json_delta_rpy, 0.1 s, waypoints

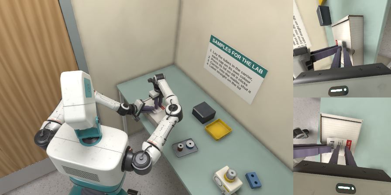R 611 -199 83, 0 0 -100, 77 -64 0, 22. L 567 -162 93, 65 -54 -54, -41 35 -84, 10. Base. Camera -383 -380 1196, 68 18 -71, 25 -97 0

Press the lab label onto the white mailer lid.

{"right": {"position": {"x": -0.3, "y": -0.6, "z": -3.7}, "rotation": {"roll": -0.2, "pitch": -0.3, "yaw": -0.3}}, "left": {"position": {"x": -0.7, "y": -0.5, "z": 1.7}, "rotation": {"roll": 0.2, "pitch": 0.3, "yaw": 0.5}}, "base": {"forward": 0.1, "left": 0.0, "turn_left": 0.0}}
